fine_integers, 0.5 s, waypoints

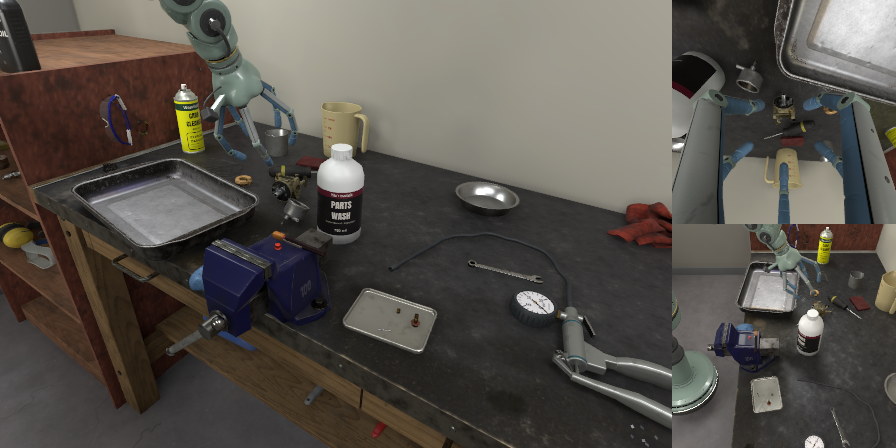R 663 -369 164, 48 -12 -87, 82 41 40, 99, tips 0 -56 191, 53 -17 191, 33 45 191, -33 45 191, -53 -17 191. Camera -115 -677 456, 84 16 -51, 21 -98 3
66313,-36928,16366,14677,21922,2346,9936,0,-5601,19118,5297,-1721,19138,3280,4514,19128,-3281,4517,19146,-5308,-1725,19103

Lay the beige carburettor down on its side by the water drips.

done
